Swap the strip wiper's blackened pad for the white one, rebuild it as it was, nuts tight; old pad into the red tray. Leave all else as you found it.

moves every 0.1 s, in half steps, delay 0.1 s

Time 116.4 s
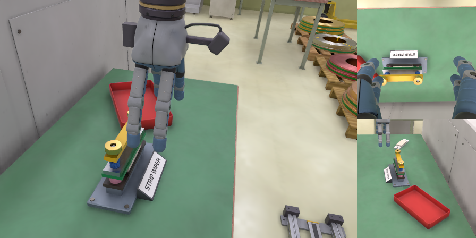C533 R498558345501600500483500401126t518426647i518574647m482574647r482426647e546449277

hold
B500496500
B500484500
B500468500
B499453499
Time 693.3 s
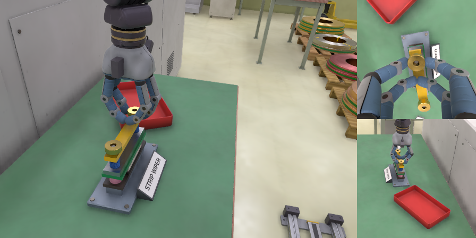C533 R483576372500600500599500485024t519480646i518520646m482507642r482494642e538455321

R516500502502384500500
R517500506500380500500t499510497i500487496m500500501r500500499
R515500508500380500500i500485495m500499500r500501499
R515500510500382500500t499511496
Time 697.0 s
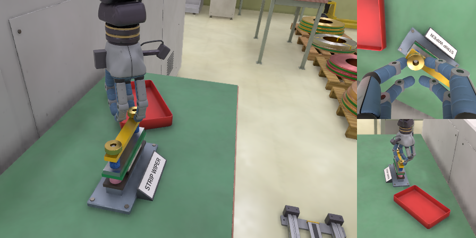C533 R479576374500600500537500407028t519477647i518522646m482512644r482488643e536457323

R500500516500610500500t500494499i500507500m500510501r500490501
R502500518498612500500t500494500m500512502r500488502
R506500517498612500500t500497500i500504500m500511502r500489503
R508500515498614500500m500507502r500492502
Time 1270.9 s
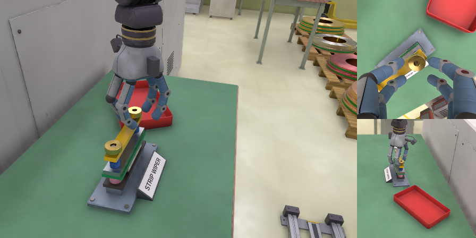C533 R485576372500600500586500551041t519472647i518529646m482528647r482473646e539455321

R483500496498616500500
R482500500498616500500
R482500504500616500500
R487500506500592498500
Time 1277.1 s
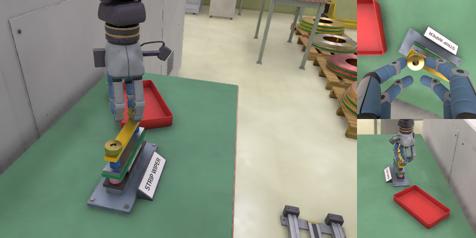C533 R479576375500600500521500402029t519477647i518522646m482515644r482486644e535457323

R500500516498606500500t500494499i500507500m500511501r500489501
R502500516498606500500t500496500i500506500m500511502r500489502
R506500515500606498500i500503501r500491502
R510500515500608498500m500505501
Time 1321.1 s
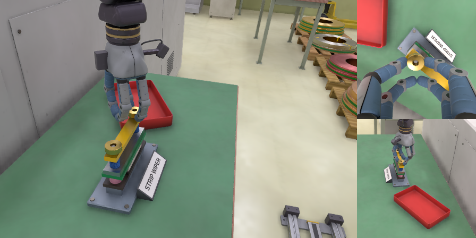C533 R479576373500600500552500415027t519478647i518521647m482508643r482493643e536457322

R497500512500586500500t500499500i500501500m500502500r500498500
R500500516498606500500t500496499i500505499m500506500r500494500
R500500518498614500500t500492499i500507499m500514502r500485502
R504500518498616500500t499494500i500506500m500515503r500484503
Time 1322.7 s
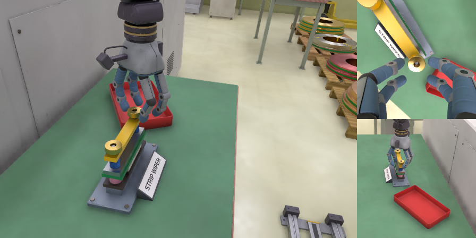C533 R487576378500600500442500581040t518472646i518528647m482527646r482473646e540456324

R503502494500548500500
R502500498
hold
hold
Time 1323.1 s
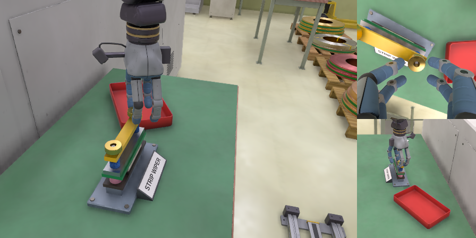C533 R488576377500600501470499595040t518472646i518528647m482527646r482473646e540455323

Rt500503500i500496500m500497500r500503500
Rt500507500i500495500m500496500r500504500
Rt500505500i500495500m500496500
Rt500505500i500495500m500496500r500504500
Rt500504500i500495500m500496500r500504500
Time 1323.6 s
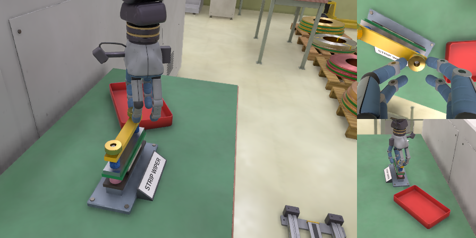C533 R488576377500600500469499595031t518477646i518524647m482524646r482476646e540455323

Rt500504500i500495500m500496500r500504500
Rt500499500i500500499m500496500r500504500
Rt500504499i500493498m500496499r500504499
Rt500508497i500487495m500491497r500509497
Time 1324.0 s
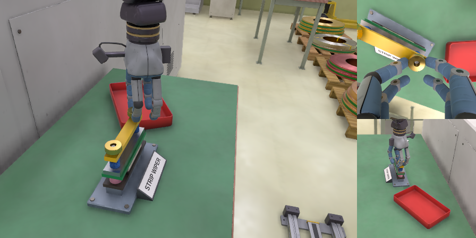C533 R488576377500600500469499595028t518479647i518523647m482519646r482481646e540455323

Rt500513496i500481494m500486495r500514495
R500500500500496500500
R498500502500486500500t500513496i500481494m500491497r500508497
R498500504500468500500t500512496m500497499
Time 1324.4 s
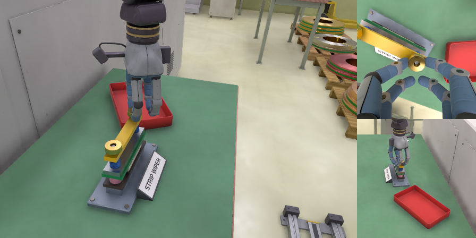C533 R487576377500600500467499595024t519481646i518521647m482507642r482493642e540456323

R497500508500450500500t500511496i500483494m500500501r500500501
R493500511500426500500t500508497i500487496m500504501r500497501
R489500511500402500500i500488497m500504502r500496502
R487500510502386500500t499506498i500492498m500506502r500494502
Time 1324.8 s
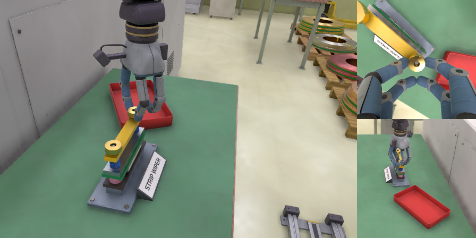C533 R486576379500600500433500574024t519480647i518521647m482508643r482492643e539457325

R485500508502382500500
R483498508502382500500i500491497
R482500502500380500500m500501500r500499500
R482500500500380502500t499509497i501488496m500497499r500503499
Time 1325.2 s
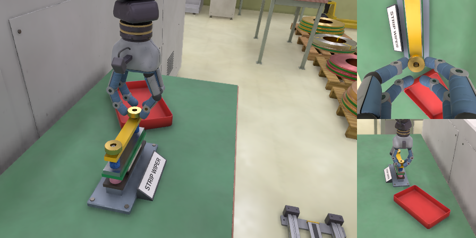C533 R483576380500600500400500501024t519480647i518520647m482513645r482487644e537458326

R481500496500380502500t499512496i501486496m500494498r500506498
R485500490502382500500i501485495m500493497r500507497
R485500490502380502500i501486495m500496498r500504498
R488500485502380500500t500509497i501489496m500502500r500498500
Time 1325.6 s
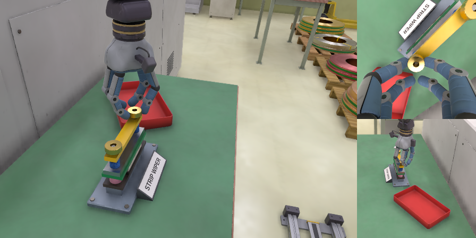C533 R480576379500600500432500427024t519480647i518520647m482508642r482492642e535458325

R490498485502380502500i501491497m500504501r500496501
R496500480502380500500t499507498i501492498m500505502r500495502
R502500480500382500500i501492498
R500500482500394500500t499510497i501489497m500499500r500501500
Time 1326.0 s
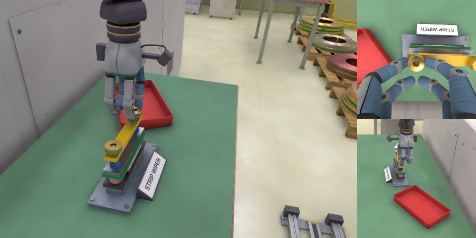C533 R479576376500600500498500400024t520480647i518520647m482511643r482489643e535458324

R505498487500416500500t499511496i501488496m500497499r500503499
R501500492500444500500t499512496i501486496m500495499r500505499
R499500494500474500500t499511496i501487496m500497499r500503499
R500500498500492500500t500509497i501490497m500501501r500499501
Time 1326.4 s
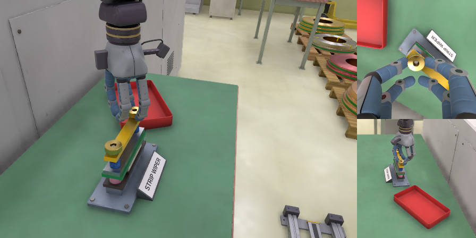C533 R479576373500600500557500418024t519480647i518520647m482509643r482491643e536457322

Rt500508497i501491497m500503501r500496501
Rt500507498i501492498m500505502r500495502
R500500500500504500500t499504499i501496499m500501500r500499500
R500500500500510500500t499500500i500499500m500498499r500503499
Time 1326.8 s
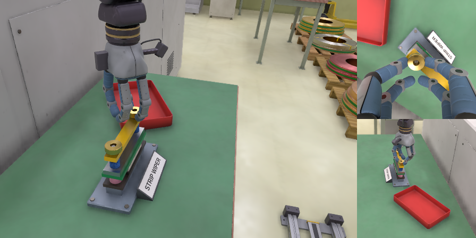C533 R479576373500600500558500419025t519480647i518520647m482511644r482488644e536457322

R498500502500520500500i500501500r500503499
R498500504500534500500t500499500m500499499r500501499
R497500508498560500500i500501500
R497500512498588500500t501499500i500501500m500502500r500498500
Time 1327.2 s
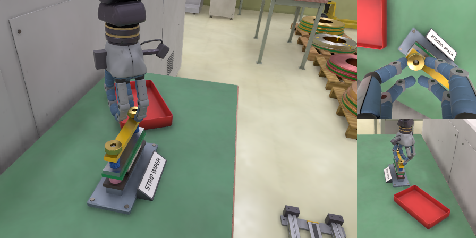C533 R479576374500600500542500409028t518478647i518522647m482509643r482491643e536457323

R498502516500608500500t500496499i500505500m500506501r500494501
R502500518500614500500t500492499i500508500m500514503r500486503
R504500518500616500500i500506500m500515503r500485503
R508500515498616500500t500497500i500503500m500512503
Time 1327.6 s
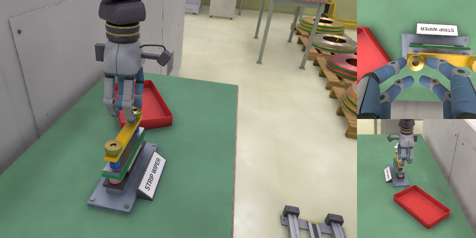C533 R479576377500600500470500405039t519472647i518527647m482517645r482482645e535458325

R512502513498616500500t500501500m500507501r500493501
R516500512498616500500
R515500508500616500500m500502500
R517500504500616498500
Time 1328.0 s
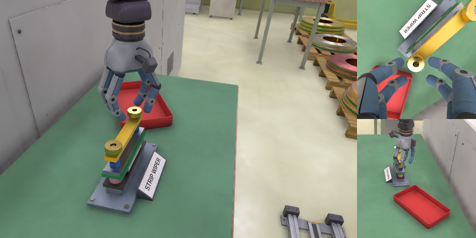C533 R481576380500600500415500448041t519471647i518529647m482526646r482474646e536458326

R516500502498616498500m500501500
R518500500498616500500r500499500
R518500496500616500500
R515500490500616500500
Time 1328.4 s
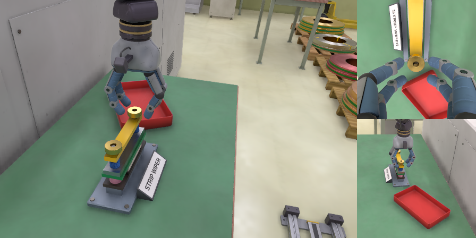C533 R485576380500600500407500536041t519471647i518529647m482528646r482473646e538457325

R511500487500616500500
R511500487498616500500
R508500485498616500500
R504500483498616500500
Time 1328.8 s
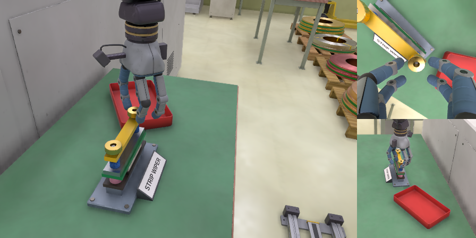C533 R487576377500600500462500592041t519471647i518529647m482528646r482472646e540456323

R500500482500616498500
R498502482500616498500
R494500483500616500500
R490500485498616500500
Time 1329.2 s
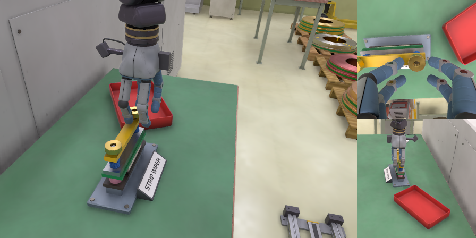C533 R487576374500600500541500591041t519471647i518529647m482528646r482472646e540455321

R486500487498616500500
R485500492498616500500
R483500494500616500500
R482500498500616500500
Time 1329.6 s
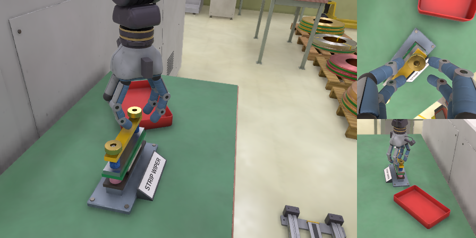C533 R485576372500600500594500533041t519471647i518529647m482528646r482472646e539455321

R482500500500616500500
R484500502498616500500
R488502503498592500500
R492500503500548500500
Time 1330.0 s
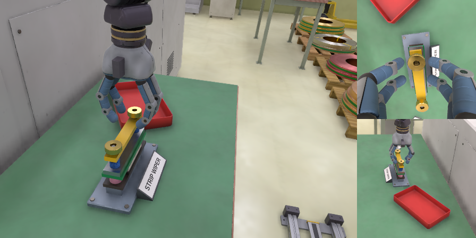C533 R481576372500600500589500455041t519471647i518529647m482528646r482472646e537456321

hold
R500500500
hold
Rt500503500i500495499m500497500r500503500
Rt500507500i500494499m500493500r500506500
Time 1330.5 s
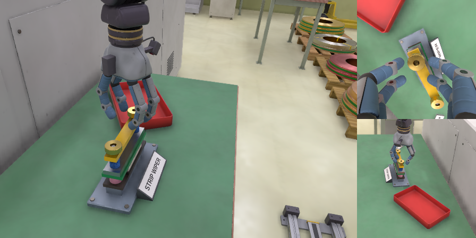C533 R481576372500600501583501445041t519471647i518529647m482528646r482472646e537456321

Rt500510500m500496500r500509500
Rt500505500i500495500m500496500r500504500
Rt500504500i500496500m500496500r500504500
Rt500499499i500496500m500496500r500503500
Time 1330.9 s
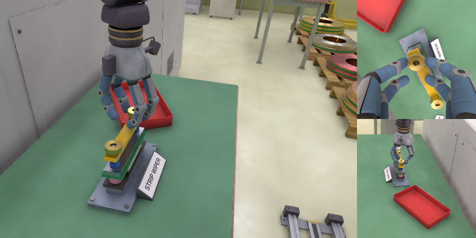C533 R481576372500600501583501445028t519479647i518523647m482523646r482479646e537456321

Rt500503499i500497499m500498499
Rt500508497i500491497m500493497r500508497
Rt500513496i500485495m500487495r500513495
Rt500513496i500484495m500487496r500513495
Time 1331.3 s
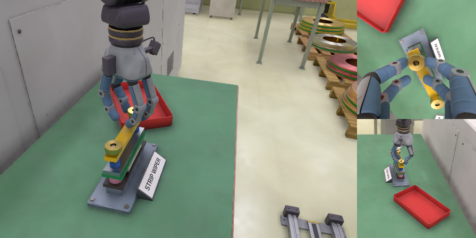C533 R481576372500600500583501445025t519479646i518521646m482517645r482484645e537456321

R502500500500496500500t500513496i500484494
R502500498500486500500i500484494
R506500497500470500500
R508500497500450500500t500512496i500485495m500499500r500501500
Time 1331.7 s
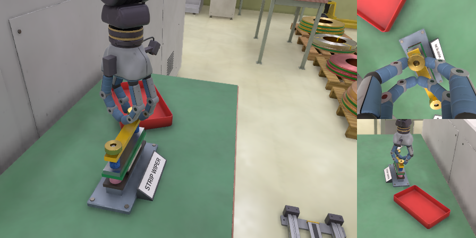C533 R481576372500600500587501451024t519480646i518520646m482507642r482494642e537456321

R512500497500426500500t500511496i500486495m500501500r500500501
R516500496500402500500t499510497i500487496r500499501
R518498500502388500500i500488497m500502501
R518500502502382500500t499510497
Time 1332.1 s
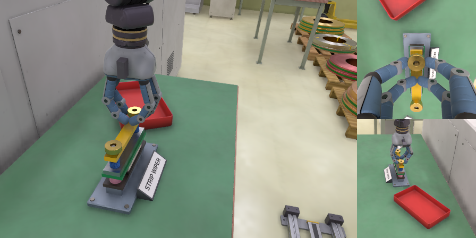C533 R483576372500600500600500494024t520480647i518521646m482508642r482493642e538455321

R515500508502382500500t499509497i500489497r500498501
R514500513500380500500t499508497i500489497m500502501r500497501
R512500515500380500500t499507498i500491497m500503501r500496501
R510500515500382500500t500505498i500492497m500505501r500495501
